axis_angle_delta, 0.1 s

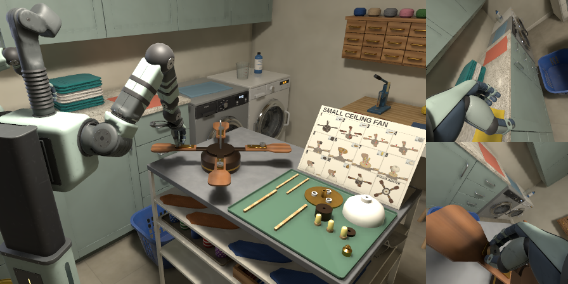R 488 -252 116, 1 0 -100, 99 12 1, 17, tips 10 22 104, 18 50 105, 3 55 106, -11 45 101. L 426 332 282, 0 0 -100, -99 -17 0, 48, tips 13 -9 104, 17 -70 106, 4 -70 105, -10 -71 103. Base. Camera -704 -768 712, 87 26 -42, 28 -96 -1

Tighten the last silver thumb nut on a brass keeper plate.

right position: 0.0 -0.2 0.0; rotation: -0.34 0.29 -0.90 0.2; gripper: 1.8; thumb: 0.0 -0.1 0.0; index: 0.0 0.1 0.0; middle: 0.0 0.1 0.0; ring: 0.0 0.1 0.0
left position: 0.0 -0.1 0.0; rotation: 1.00 0.07 -0.05 0.1; gripper: 4.8; thumb: 0.0 0.0 0.0; index: 0.1 0.0 -0.1; middle: 0.0 -0.1 0.1; ring: 0.0 0.0 0.0
base: 0.0 0.0 0.0
